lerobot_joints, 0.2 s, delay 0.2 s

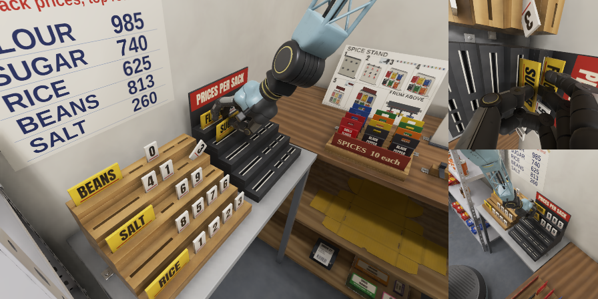R joints 59 48 26 119 9 -19 -41, 661 -397 983, 58 -22 -79, 76 -20 62, 0, tips 0 8 165, 30 50 178, 0 29 180, -30 -25 119. Torso joints 658. Camera 456 196 1364, 29 -74 -61, -93 -37 1
{"j1.pos": 59.2, "j2.pos": 47.6, "j3.pos": 26.1, "j4.pos": 118.9, "j5.pos": 8.8, "j6.pos": -19.1, "j7.pos": -40.6, "grip.pos": 0, "thumb_x.pos": 0.0, "thumb_y.pos": 7.7, "thumb_z.pos": 164.8, "index_x.pos": 30.3, "index_y.pos": 50.1, "index_z.pos": 178.5, "middle_x.pos": 0.0, "middle_y.pos": 28.8, "middle_z.pos": 179.7, "ring_x.pos": -30.3, "ring_y.pos": -25.3, "ring_z.pos": 119.2, "t1.pos": 658.5}

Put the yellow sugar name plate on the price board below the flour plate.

{"j1.pos": 58.4, "j2.pos": 47.9, "j3.pos": 25.5, "j4.pos": 117.8, "j5.pos": 9.0, "j6.pos": -17.6, "j7.pos": -40.8, "grip.pos": 0, "thumb_x.pos": 0.0, "thumb_y.pos": 7.9, "thumb_z.pos": 164.8, "index_x.pos": 30.3, "index_y.pos": 50.1, "index_z.pos": 178.6, "middle_x.pos": 0.0, "middle_y.pos": 25.3, "middle_z.pos": 178.6, "ring_x.pos": -30.3, "ring_y.pos": -25.2, "ring_z.pos": 119.1, "t1.pos": 658.5}
